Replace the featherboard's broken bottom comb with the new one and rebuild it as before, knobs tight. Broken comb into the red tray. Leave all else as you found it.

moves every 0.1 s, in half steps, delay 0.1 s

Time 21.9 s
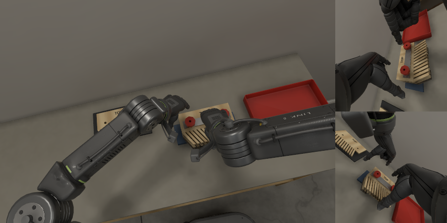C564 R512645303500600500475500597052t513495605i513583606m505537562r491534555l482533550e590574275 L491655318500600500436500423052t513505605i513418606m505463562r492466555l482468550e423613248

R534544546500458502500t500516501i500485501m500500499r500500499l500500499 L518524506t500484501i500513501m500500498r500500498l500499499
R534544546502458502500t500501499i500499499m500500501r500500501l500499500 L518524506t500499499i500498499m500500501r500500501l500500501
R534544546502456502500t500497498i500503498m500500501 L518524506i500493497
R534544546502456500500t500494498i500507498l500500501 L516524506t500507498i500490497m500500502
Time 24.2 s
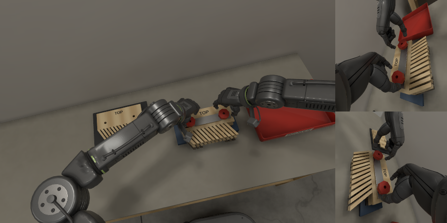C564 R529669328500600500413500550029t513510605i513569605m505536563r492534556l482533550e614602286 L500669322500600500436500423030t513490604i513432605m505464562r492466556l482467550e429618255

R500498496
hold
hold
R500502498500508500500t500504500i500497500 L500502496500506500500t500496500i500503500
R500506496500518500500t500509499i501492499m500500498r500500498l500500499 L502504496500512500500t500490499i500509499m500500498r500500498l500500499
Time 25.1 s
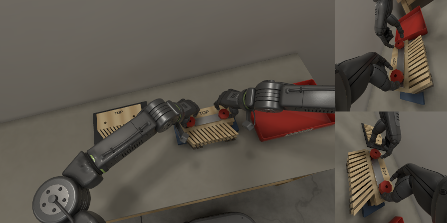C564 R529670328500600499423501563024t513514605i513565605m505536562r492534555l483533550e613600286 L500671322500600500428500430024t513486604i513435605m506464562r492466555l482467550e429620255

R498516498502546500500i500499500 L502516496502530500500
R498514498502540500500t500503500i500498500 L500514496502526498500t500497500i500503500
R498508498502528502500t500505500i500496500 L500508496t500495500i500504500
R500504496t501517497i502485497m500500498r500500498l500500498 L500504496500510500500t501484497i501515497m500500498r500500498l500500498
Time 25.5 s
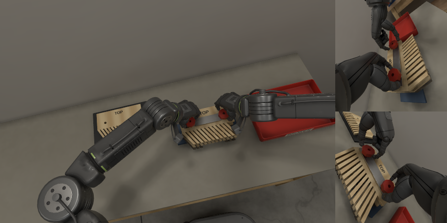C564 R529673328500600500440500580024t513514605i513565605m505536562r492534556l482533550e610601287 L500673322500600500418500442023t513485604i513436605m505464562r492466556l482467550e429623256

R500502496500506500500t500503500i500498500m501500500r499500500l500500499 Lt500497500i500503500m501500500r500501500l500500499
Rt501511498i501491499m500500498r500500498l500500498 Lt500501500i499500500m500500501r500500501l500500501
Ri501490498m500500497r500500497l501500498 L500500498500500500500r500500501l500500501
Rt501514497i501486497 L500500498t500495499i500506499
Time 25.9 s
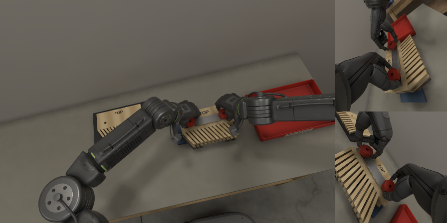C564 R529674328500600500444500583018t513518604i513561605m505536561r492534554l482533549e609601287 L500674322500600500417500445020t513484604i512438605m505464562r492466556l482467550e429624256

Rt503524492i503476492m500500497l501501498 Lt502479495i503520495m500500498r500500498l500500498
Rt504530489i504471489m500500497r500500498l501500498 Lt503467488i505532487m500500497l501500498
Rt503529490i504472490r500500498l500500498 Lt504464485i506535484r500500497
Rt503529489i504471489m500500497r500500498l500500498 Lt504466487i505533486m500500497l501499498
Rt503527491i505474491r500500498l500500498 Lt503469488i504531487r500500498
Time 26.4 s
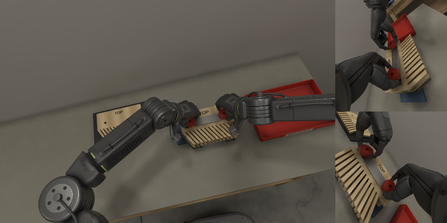C564 R529674328500600500444500583017t513519604i512560605m505536556r492533551l483533546e609601287 L499674322500600500417500445017t513481604i513440605m505464560r492466554l482467548e429624256

R502500498500498500500t502522493i503478493m500500498r500501498l500501498 L502500498500498500500t503473490i504527490m500500497r500500498l500500498
R500500498500484500500t503520494i498480494m500501498 L500500498500484500500t502478494i503521494r500500498l500500498
R500500498500468500500t504519495i498481495r500501499 L500500498500470500500t502484496i502516496m500500497r500500498
R502500498500456500500t505517496i500483496r500501499l500501499 L500500498500456500500t501488498i502512498r500500498l500500498e498474496
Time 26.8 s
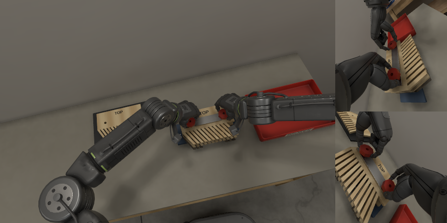C564 R529674328500600500442500582017t511519604i515560605m505537554r492534548l482534544e609601287 L500674322500600500418500443017t512481604i512440605m505464557r492466551l482467546e429624256

R502500498500452500500t504515497i502485497e512506498 L502500498500450500500t501492498i500510498m500500498r500500498
R500500498500450500500t502513497i502487497 L502500498500448500500i500509498m500499498r500499498l500499498
R500500498500450500500t500511498i502488498r499501499 L500498498500448500500t502488497i501512497
R500500498500448500500t499510498 L500500498500448500500t503483496i502516496
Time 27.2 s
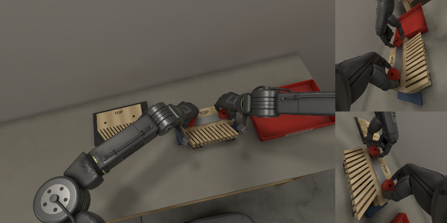C564 R529674328500600500424501565018t515519604i512562605m505537553r492535548l482535543e612602287 L500674322500600500434500425018t512482604i513439605m505463554r492466549l482466544e429620255

R500500498500450502500t499513497i502485497 L500500498500452500500t504476493i503523493r499499499
R500500498500464502500r500501500 L500500498500464500500t504474492i504526492
hold
Rt499513497i502486497 Lt504475492i503525492r500499499
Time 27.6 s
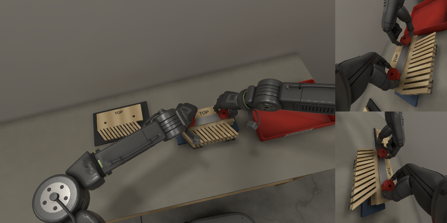C564 R529674328500600500410500544018t514518605i512561605m505537553r491536547l482535543e614606287 L500674322500600500455500411018t512481604i513440605m505463553r491465548l482465543e430618256

R500500498500496500500 Lt504477493i501523492m500500499
Lt504478494i500521493l500499500
Rt498512497i502488497 Lt504480495i500519494
Lt505482496i500518495
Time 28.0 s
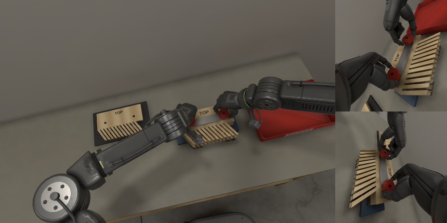C564 R529674328500600500408500540018t514518605i512561605m505537553r491536547l482535543e614608287 L500674322500600500459500409018t512481604i515440605m505463553r491464547l482465543e430618256

R500500498500498500500 L500500498500496500500t504485496i500515496
R500500498500484500500t498516496i502484496 L500500498500482500500t504486497i501514497
R500500498500466500500t499521494i503479494 L500500498500466500500t503487497i501512497
R500500498500452500500t500523493i503478493 L500500498502452500500i501514497
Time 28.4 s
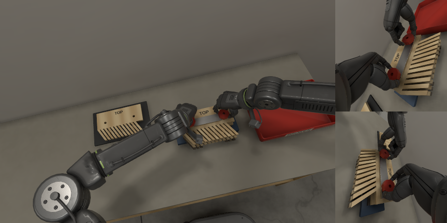C564 R529674328500600500408500538018t513518604i513561605m505537553r491536547l482535543e614608287 L500674322500600500461500408018t513481604i513439605m505463552r491464547l482465543e430618256

R500500498500442500500e492548512 L500500498502442500500
R500500498500426500500t500522494i503479494 L500500498500426500500t502485496i502516496
R500500498500410500500 L502500498500412500500i503517496e554472538
R500500498500398500500t500519495i503481495 L502500498500400500500t501484496e576442544
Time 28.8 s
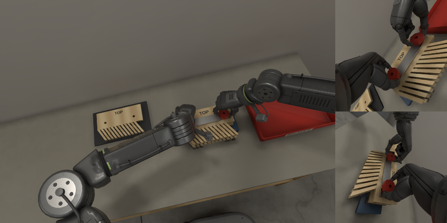C564 R529674328501600500401501511018t513518604i512560605m505537553r491536547l482535543e614615289 L500674322500600500488500401018t514481604i512439605m505463552r491464547l482465543e433618258

R500500498500396502500t500514497i502486497 L502498498500398502500t501485497i502516496e594416543
R500500498500418502500t500505499i501495499 L500498498502418502500t502488498i502514497e582424532
R500500498500448502500t500499500i500501500 L498498498502448502500t502492498i501510498e562444520
Lt501497500i501504500
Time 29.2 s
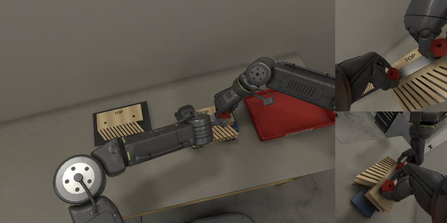C564 R529674328500600500408500460019t513518604i513561605m505537553r491536547l482535543e606622292 L500674322500600500539500408018t512481604i512438605m505463552r491464547l482465543e444608265

R498500496500500498500 L498498498500502500500t500500499i500499500e514472498
R498500496500534498500t499499500i500501500 L500500498498546500500t500501500i500499500e484474482
R500498494500566498500t499496500i500504500 L502500498498592500500t500501500i500498500
R500498494500588500500t500496500e560466480 L502500496500626500500t500502500i500498500e428498454
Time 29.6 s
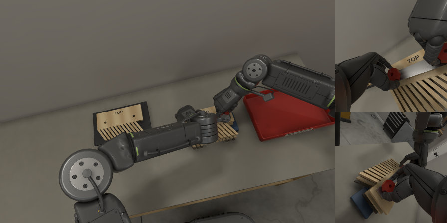C564 R529674328500600500411500454021t513516605i513562605m505537553r491536547l482535543e604623293 L500674322500600500543500410021t513483604i513437605m505463552r491464547l482465543e448603265

R500496496500598502500t500496500i500502500m500500501r500499501l500500501 L500498496502642500500t500503500i500497500
R498498496500596502500t500498500m500499505r500500503 L498498494502640500500t500503500i500497500
R498498498500592502500m500500505r500498505l500499503 L498496496502634498500t500503500i500499500m500500502r500501501l500501501
R498498498500588502500m500500505r500499503l501497504e504424484 L498494500502628496500m500500505r500502503l500500502
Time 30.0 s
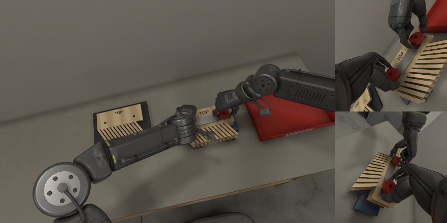C564 R529674327501600500400501502027t513512605i513566605m505537554r492536548l482535543e613617290 L500674321499600498476498403025t513486604i513434606m505463552r491464547l482465543e437602258

R498498498500584502500t500501500m500500505r500498503l501498505 L498494502504622496500t500501500r500501505l500502504e474560498
R500496496500584502500r500499503l500500503e478428490 L498494502504622496500m500501505r500501504
R500498496500588502500m500500503r500499503l500500502e476448494 L498496500502630496500m500501504r500500503l500500502
R500498496500594502500l500500501 L500496500500640496500m500501504r500500503l501500501
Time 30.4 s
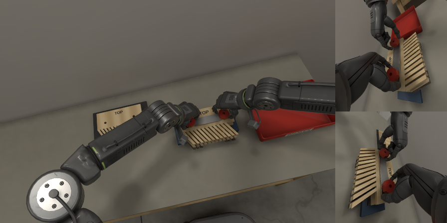C564 R529674328501600500411501546026t513512605i513566605m505537561r492534553l482533548e613605287 L500674321498600499421498439027t513487604i513434606m505463558r492466551l481466546e432610256

R500498500502600502500r500500502l500500501 L502498500500646496500m500500503r500500502l501500501
R500496502502598502500t500503500i500498500 L504498500500640494500t500497500i500503500r500500503l501501503e590548566
R500494502504574502500t500508499i500492499r500501500 L504498498500606494500t501491499i501509499r500500501l500501502
R500494500502546502500t501518497i502483497m500500497r500500498l501500498 L504498496500564496500t500498500i500503500r500500501l500501502e558500536
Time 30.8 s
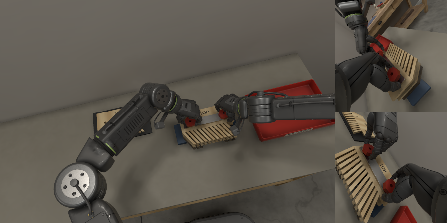C564 R529674327501600499445501584026t513513605i513565605m505537562r492533555l482533549e608600287 L499674322499600500400499509026t513487604i513434606m505464562r492466554l482467548e439622264

Rt502528492i503473492 L502496496t500498500i500503500
R502498498500496500500t504534486i505466486r500500497 L500496496500496500500t500486497i501515496m500500499r500500499l500500499
R502498498500460500500t504532487i505469487m500500497l501500498 L500498498502448502500t502472492i504527491m500500497r500500497l501500498
R504498498500424500500t504529489i505471489r500500498e532506492 L500498500500402502500t503468488i505531487e434472456
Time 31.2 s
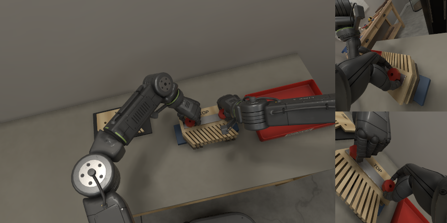C564 R529674328500600500462500593017t512519604i512560605m505537559r492534553l482533548e606600288 L500674322501600500406501535019t513483604i513439605m505464562r492466555l482467550e445622267

R502498498500400500500t502524492i504476492m500500497r500500498l500500498 L500498500500370502500t503471490i503527489m500500497l501499498
R502498500502390500500t499517495i503481495m500500497r500500498l500500498 L498498498502358500500t505473491i501526490m500500497r500500498l501500498e440426446
R500498500502394502500t498511498i502485497r500500498 L500498498502362498500t502476493i503523493r500500498e470396454
R500498502502400504500t498507499i502489498m500500498r500500498l500501498 L500498498504372496500t501482495i502518495m500500497r500500498l500500498
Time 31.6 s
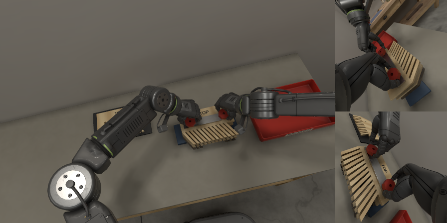C564 R529674327501600499426502567017t514520604i512562605m505537556r492534551l482533545e611601287 L499674322498600499402498478017t514481604i514440605m505464558r492466552l483467547e435616260

R500498500500408504500t498504499i502492499m500501498r500501498 L500498496502382496500t502487498i497513497r500500498l500500498
R500498500500416504500t498504499i501495499m500501500r500501499l500501500 L498498496502394496500t502490498i499510498m500500498r500500498e574370494
R500498500500422502500t498504499m500500501r500502500 L498498496500400498500t502493499i499507499m500500498r500500498l500499498e556422500
R500498500500420502500t498508499i501491499m500499502 L498500496500398498500t502495499i500504499m500499499r500499499l500499499e520490508
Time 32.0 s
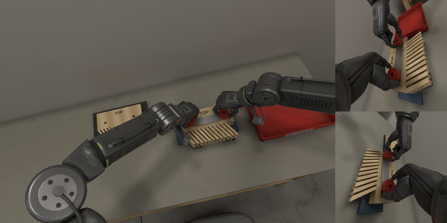C564 R529674328501600500403501522019t513518604i512561605m505538554r492534548l482534544e614612288 L500674322499600500437499423018t513482604i513440605m505464555r492466550l482467545e440595256

R498498498500410500500t499513497i502485497m500500501 L498498496502384498500m500499500l500499500e508534524
R498498498500396500500t499519495i503479494m500500499 L498498498504366498500t501495499i501509498
R498500496500388500500t499517496i503481495r499500499l500501499 L500496500504354500500t502490498i502516497r500499500
R500500496498396502500t499515496i502484496m500500498r499501498e408520524 L502496500504364500500t501482496i503523494e586500546
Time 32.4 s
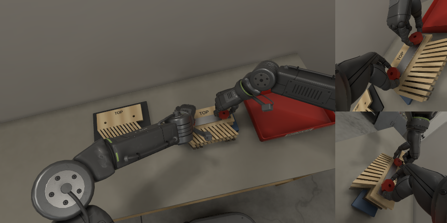C564 R529674328501600500403501476018t513518604i512561605m505537555r492536549l482534544e609620291 L499674322500600499490499400019t514481604i513437605m505463554r492465549l482466544e443594259

R500498494498424502500t499513497i502486497 L502496498502402502500t502476492i504527491r499499499l500499499
R500498496500456500500t499508498i501491498 L502498496502444502500t501484496i502516496r500500499
Rt500502500i500499500m500500501r500499501 L502498496500478500500t502497500i499501500r500501500l500501500
R500498496502514498500t501500500i500501500l500499501e508490498 L502498496500512500500t502500500i497499500l500501501
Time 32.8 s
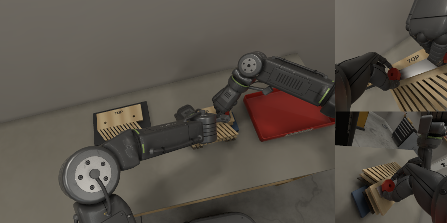C564 R529674328500600499424499435019t512518604i512561605m505537553r491536547l482535543e598623294 L499674322500600500548500412018t512482604i515440605m505463554r492465548l482465544e454594264

R500500496500560498500t501499500i500502500 L502498498500560500500t502501500i499498500r500500501e460500482
R500500494500602500500t500499500i500502500 L502498496500602500500t502501500i500499500e422516468
R500500494500630500500t500498500i500503500 L502498496500630500500t501502500i500498500
R500496494500640502500t500497500i500503500e576428466 L500498494500640500500t500503500i500498500e400546459
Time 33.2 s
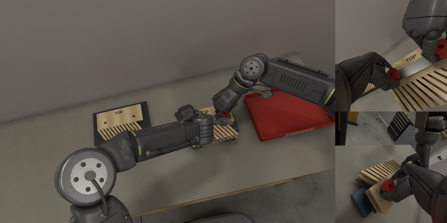C564 R529674328501600500412501453022t513516604i512563605m505537554r491535548l481534544e603620293 L500674322500600500529500404021t514483604i513437605m505463554r492465549l482466544e450594263

R498496496502636504500t501497500 L498498494500638498500t500502500e416550464
R496496496502630504500m500500501r500500501 L496498498502632498500t499502500m500501502r500500502l500500501
R496496496502616504500t500499500m500499504r500500503l500500502 L498496500504620496500m500501503e448570486
R498496494500606504500m500499506l500500503e432372472 L498496502504608496500
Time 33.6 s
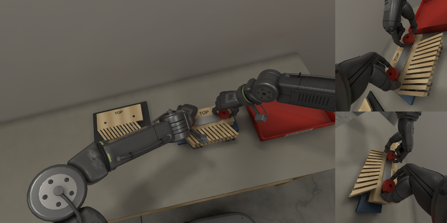C564 R529674328502600500403502524026t513513604i512566605m505537554r491535549l481534544e612606288 L500674321498600498457497410025t514486604i513434605m505463555r492465549l482466545e437600257

R500496494500600504500m500500505r500500503e450426484 L498496500502602496500r500501501l501500501
R500498496500608504500m500500504r500500503l500500502e478494504 L498498500500610496500t499501500m500500503r500500502l500500501
R500498502502624504500r500500502e482536522 L500498498500624496500m500500504l500500502
R502496506504638504500r500500502l501500501 L502498500500638496500m500500504r500500502l500500502
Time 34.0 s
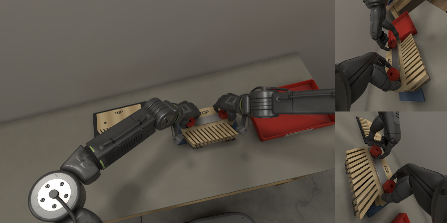C564 R529674327502600499431502572026t513513604i512566605m505537561r491535552l481534547e604591285 L499674321498600499415498447025t514487604i513434605m505464558r492466552l482466546e432613257

R502494506504642502500t500502500i501498500m500500501r500499502l501499502 L502498500500644496500t499498500i500502500m500500503r500501503l501501504e580558560
R502494502504614502500t500506500i501494500 L502498498500616496500t500495500i500505500l501501502
R500496498504576500500t499501500i500499500 L502498496500576496500t500499500i500501500l500501502
R502498496502536500500t500501500i500498500 Lt500498500i500502500
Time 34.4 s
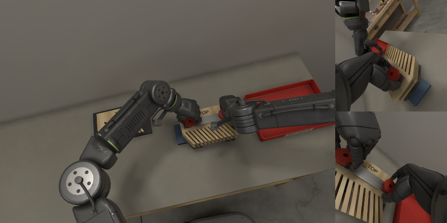C564 R529674328500600499495501600023t513514605i513564605m505536562r491534555l482533549e597596288 L499674322499600499401500516023t513485604i513436605m505464562r492466555l482467550e441623265

R502498496500508498500t501513498i501487498m500500499r500500499 L502498496502508500500t500488498i501513498m500500498r500500499l500500499
R502498498500464498500t502528492i503473492m500500497r500500497l500500498e524500498 L502498498502464502500t502477494i503523493m500500497r500500497l501500498e476486486
R502498498500418500500t504536485i505466485l501500498 L500498500502416502500t503467488i504532487
R502498498500382500500t503530488i505470488m500500497 L500498500500380502500t503472490i504526490m500500497l501500498e428452446
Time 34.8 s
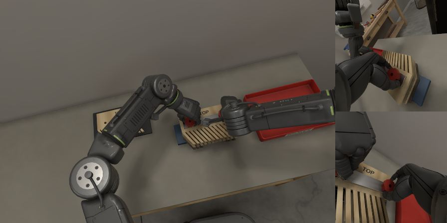C564 R529674328500600500507500600018t513518604i512561605m505536561r491534554l482533549e594596289 L500674322500600500404500528018t513482604i513440605m505464561r492466554l482467549e443624266

R502498498500362500500t502527491i505474491m500500497r500500498l501501498e598534487 L500498500500362500500t502477493i501522492m500500497r500500498l501500498
R502498498500362500500t500520494i503479494r500500498 L500498498502362498500t505481495i498519494r500500498
R502498498500370502500t500515496i502484496m500500497r500500498l500500498 L500496496502370496500t508483496i495517495m500500497r500500498l500500498e494388468
R500498500502380504500t501508499i498489498r500500498l500500498e548564504 L498496498504380496500t505486497i498513497r500500498l500500498
